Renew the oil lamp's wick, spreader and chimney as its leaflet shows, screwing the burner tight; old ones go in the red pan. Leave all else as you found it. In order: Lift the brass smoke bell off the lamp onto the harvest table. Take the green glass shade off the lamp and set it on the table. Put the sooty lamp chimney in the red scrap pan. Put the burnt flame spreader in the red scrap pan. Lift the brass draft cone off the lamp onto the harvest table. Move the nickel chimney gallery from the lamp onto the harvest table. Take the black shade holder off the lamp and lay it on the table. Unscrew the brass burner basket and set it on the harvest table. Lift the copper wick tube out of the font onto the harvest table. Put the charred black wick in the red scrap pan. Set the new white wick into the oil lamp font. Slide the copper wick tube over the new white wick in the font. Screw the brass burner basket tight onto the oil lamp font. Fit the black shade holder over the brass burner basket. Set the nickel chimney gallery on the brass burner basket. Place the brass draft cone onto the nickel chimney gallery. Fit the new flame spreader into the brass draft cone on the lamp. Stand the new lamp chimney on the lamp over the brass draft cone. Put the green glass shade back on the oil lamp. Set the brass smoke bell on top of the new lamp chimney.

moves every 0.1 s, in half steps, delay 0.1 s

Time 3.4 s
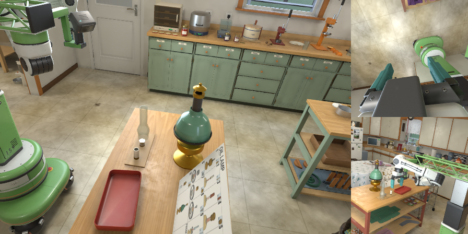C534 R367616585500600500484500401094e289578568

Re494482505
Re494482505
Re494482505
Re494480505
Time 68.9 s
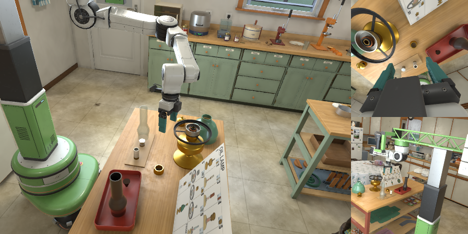C534 R508644447500600500455500411086e498566526

R576508553
R578536554
R576550553
R568558547
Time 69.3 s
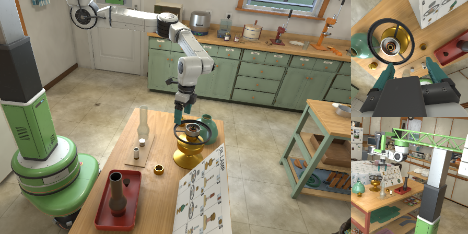C534 R525643457500600500455500411086e498566533

R558558542
R538548527e496524503
R518534513
R507516504
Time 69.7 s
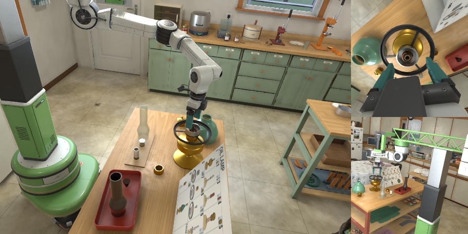C534 R537655466499600500455500411086e497574535

hold
R500500500
hold
hold
R498506499
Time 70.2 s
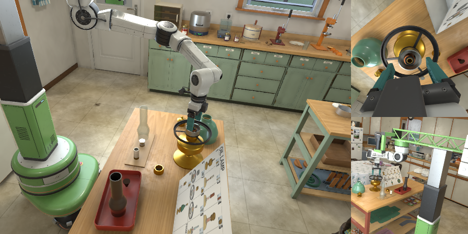C534 R538658467500600500455500411086e497575534

R498516499
R498530499e495512493
R500538500e494516490
R500534500
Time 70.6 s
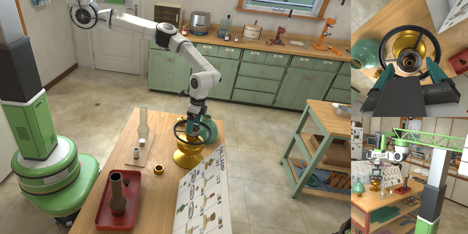C534 R538662467500600500455500411086e497577533

R500526500
R500510500
hold
hold
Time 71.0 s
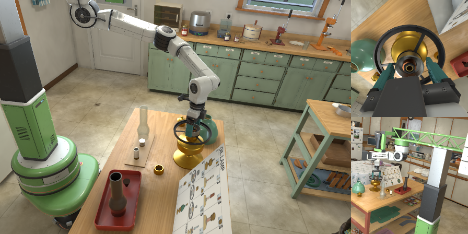C534 R537667467500600500455500411086e496580532

R500498500498500499478
hold
R500500500500500500500
hold
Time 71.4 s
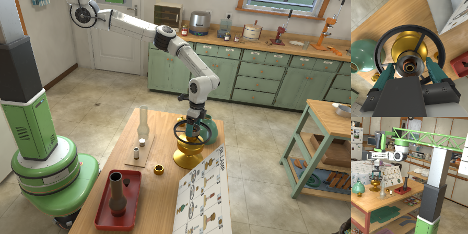C534 R538667467500600499455500411084e496580533

hold
hold
hold
hold
R500482500500500500493
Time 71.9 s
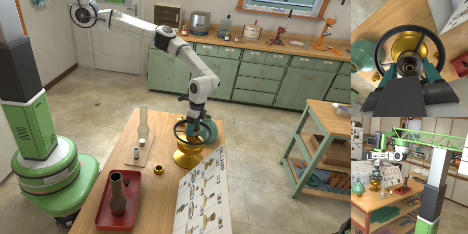C534 R538667467500600500455500411069e496580532

R500464500
R500442500
R496428505e507454521
R480432523500500500504e505450545
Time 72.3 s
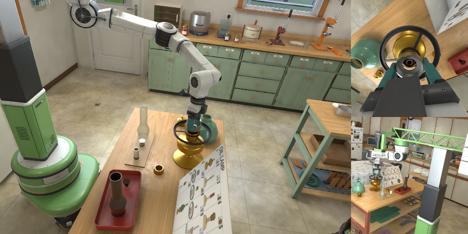C534 R538658467500600499455500411069e496576534

R460448545
R446466565
R436480576
R432500580e478488590
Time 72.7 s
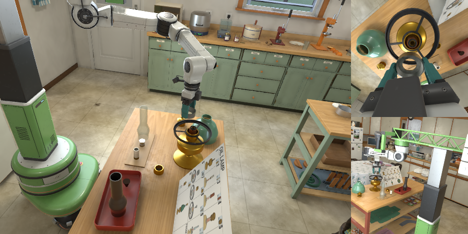C534 R528648477501600499455500411069e496567548

R435522577e475496583
R444552564e477518560
R456576549e480534546
R470590534e485550522
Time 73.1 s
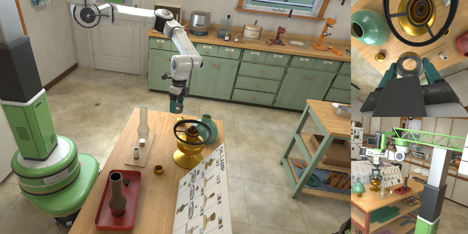C534 R516655492500600500455500411069e491567565

R480600523e488560505
R488602514e490558497
R494604508e491562487
R498604504e490566479
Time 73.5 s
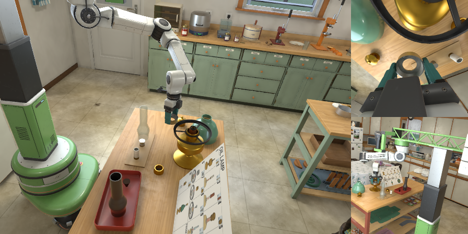C534 R512677497500600500455500411069e489579567

R498602499e488566474
R498596499e486564473
R500586500e487552476
R500564500
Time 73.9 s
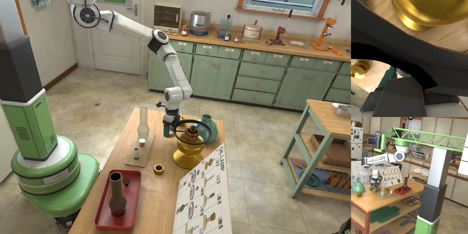C534 R512699497500600500455500411069e486593562

R500540500
R500518500
hold
hold
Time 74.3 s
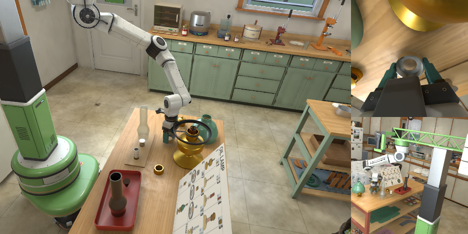C534 R512707497500600500455500411069e484600559

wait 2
R500502500
R500506500
R500512500
R500516500
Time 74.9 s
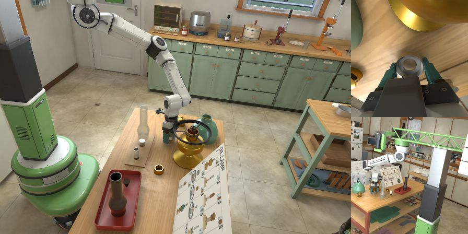C534 R512708497500600500455500411069e484600558

R500514500
R500508500500500500517
hold
R498500499
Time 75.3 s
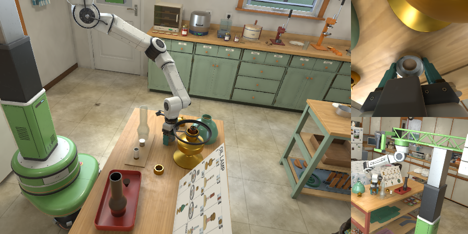C534 R512711497500600500455500411069e483602557

hold
hold
hold
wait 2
R500484500
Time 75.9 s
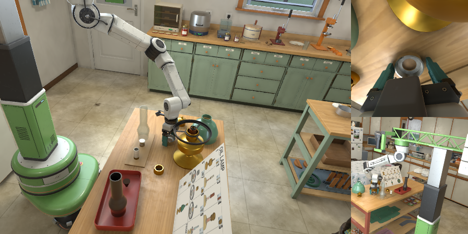C534 R512711497500600500455500411086e483602557

R500464500
R502436501e514456520
R500414500e518440527
R499400502e516434530
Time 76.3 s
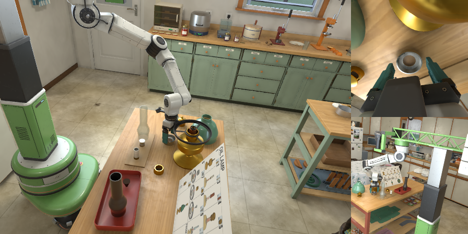C534 R512703497500600499455500411086e485598560

R500396500e512434530
R501396498499492502500e510436525
R502396496499486502500e507440521
R506396492502482501500e508438515
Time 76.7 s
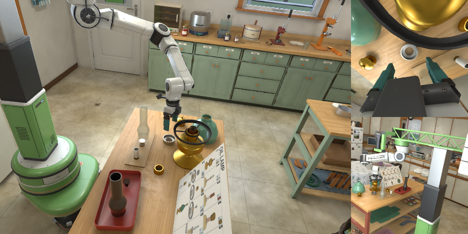C534 R512681497500600499457499410086e488583566

R512396486502482501500e511444501
R520402474500482500500e512450488
R529410463500480500500e515452478
R543432448500480500500e522472451
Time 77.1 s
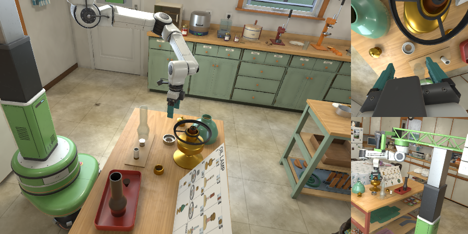C534 R514659494501600500470500405086e490571567

R556458432499482502500e525488430
R562486424499482502500
R565508423500480500500
R560522427501482498500
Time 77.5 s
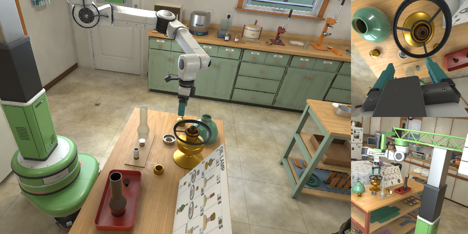C534 R526649480500600500484499401086e495567554

R551532438501484498500
R533534460499488497500
R518530482499492497500
R507518495
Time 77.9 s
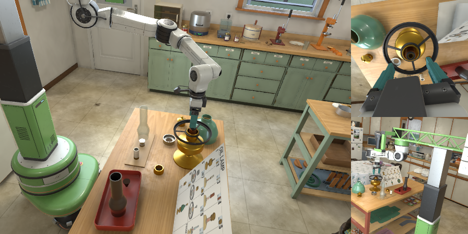C534 R536655467500600500496500400086e497574536

hold
hold
hold
R500506500
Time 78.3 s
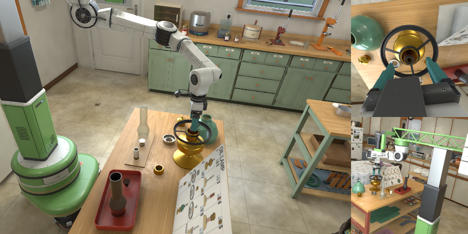C534 R537657467500600500497500400086e497575535

R500514500
R499526502500498500500e499512493
R499536502e498516490
R500540500500498500500e497520487
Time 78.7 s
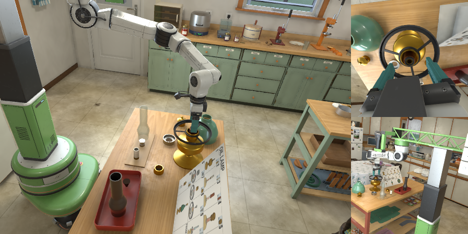C534 R537660467500600500498500400086e496577534

R498538499
R500528500
R498518499
R500508500500500500500
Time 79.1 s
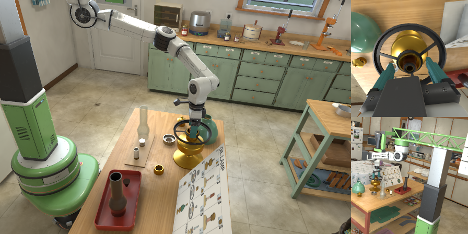C534 R537668467500600500499500400086e496581532

hold
hold
R500500500500500500479
hold
hold
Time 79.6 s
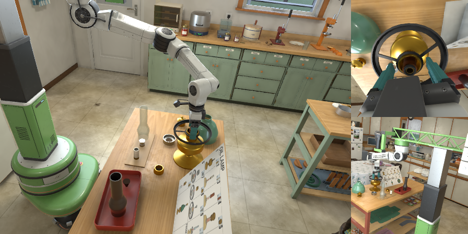C534 R537669467500600500499500400086e495582532

hold
hold
hold
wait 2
R497482501500500500490
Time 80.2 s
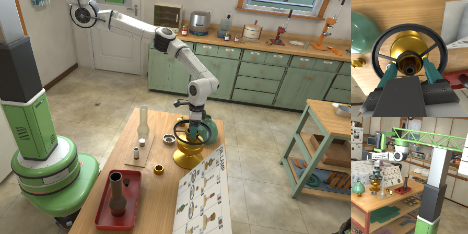C534 R537669467500600500499500400071e495582532

R497464501
R500440500
R499426502e509456513
R488428519e506452537
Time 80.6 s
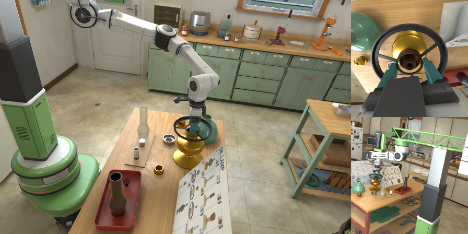C534 R537662467500600500499500400071e496578534

R477444538e502460555
R462474564e494478575
R450500580e485486593
R445524589e479502592
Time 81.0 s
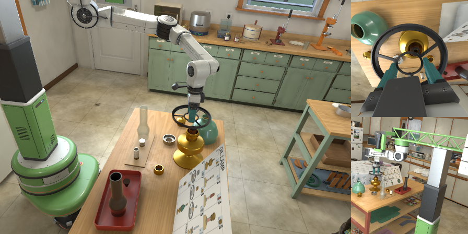C534 R532651474501600500499500400071e496570545

R445532589e474506590
R446536587
R446542587
R448542584
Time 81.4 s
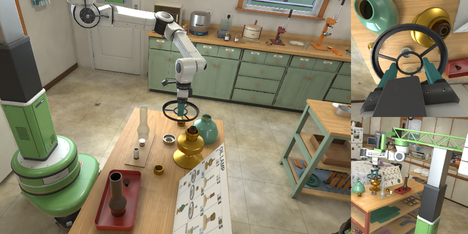C534 R521658494501600500499500400071e491571565

R446546583e460510572
R449548582e458510566
R451550581e456516563
R450554578e453520559
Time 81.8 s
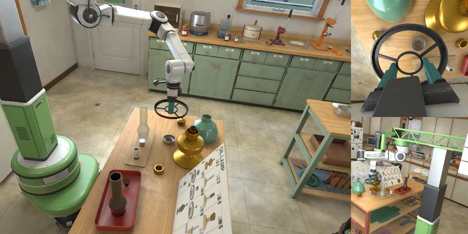C534 R509668512500600500499500400071e482574581

R451558576e451524554
R453562573e452524548
R457568570e454528540
R462574564e457532532
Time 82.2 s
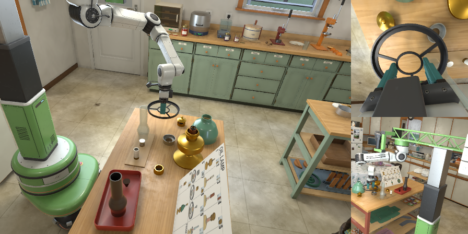C534 R499681528500600500499500400071e472579593

R465582557e463540522
R472584544
R481580531e465562503
R489562517e464562500
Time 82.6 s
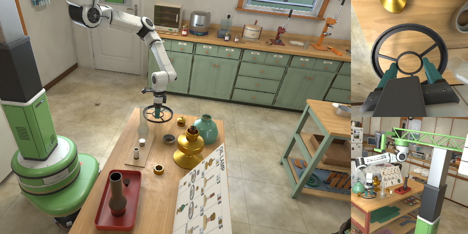C534 R492698540500600499499499400071e463587598

R496542507
R499520502
hold
hold
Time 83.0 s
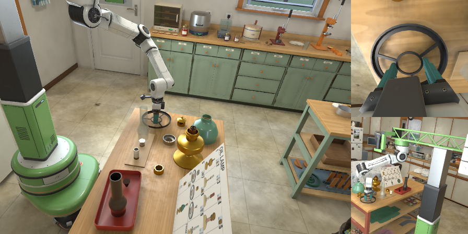C534 R490709543500600500499500400071e458597598

hold
hold
R500502500
R500506500
R500510500
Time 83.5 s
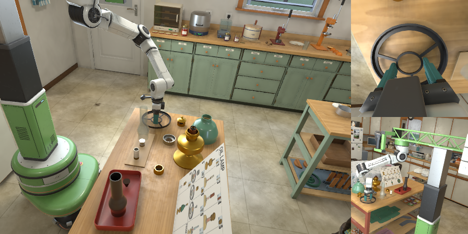C534 R490709543500600500499500400071e458597598

R500514500
R500514500
R500510500500500500515
hold
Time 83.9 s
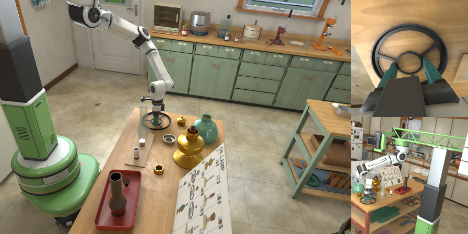C534 R490712543500600500499500400071e458599597

hold
hold
hold
hold
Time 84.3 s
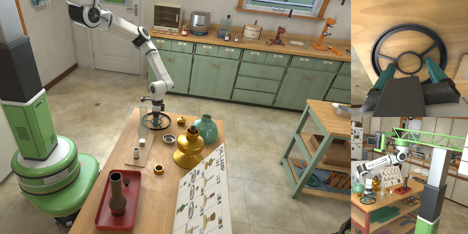C534 R490712543500600500499500400086e458599596

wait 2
R500484500
R501462498500502500488
R507436486500518500500
R515418474500538500500e534438503
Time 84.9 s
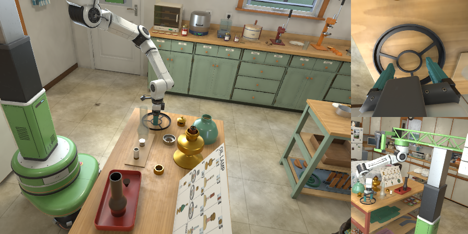C534 R490708542500600500498500400086e458597598

R529414454500550500500e554432484
R540422437500554500500
R543432425500556500500
R547438423500558500500
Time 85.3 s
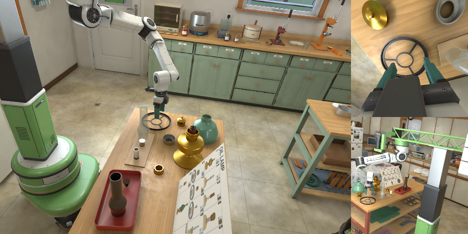C534 R496691533500600500465500406074e468584595

R550442422500558500500
R551446418500556500500e557466434
R550448417500556500500e555466429
R552450416500558500500
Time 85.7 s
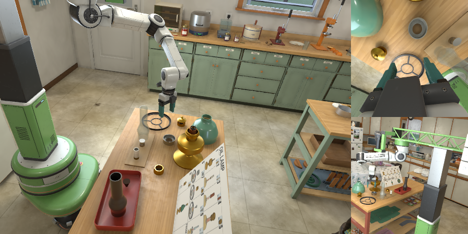C534 R507678516500600500429500429074e481577582

R552452416500558500500
R553452415500556500500
R553454415500556500500
R553456415500558500500e528486420
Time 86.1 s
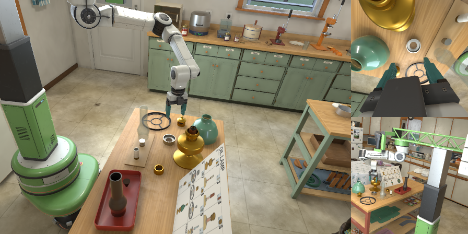C534 R518668498499600500406499466074e490572566

R553458415499558497500e526486415
R553460415499556497500e522490415
R550468417500554500500e516498412
R546474425500548500500
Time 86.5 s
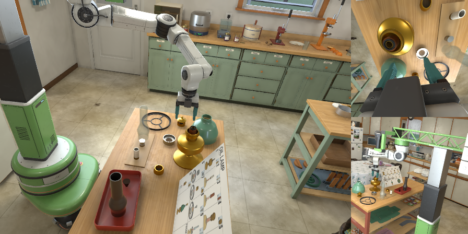C534 R530659479500600500400500508074e496570548

R534490445501536498500
R520506468499524497500
R509508487498512499500
hold
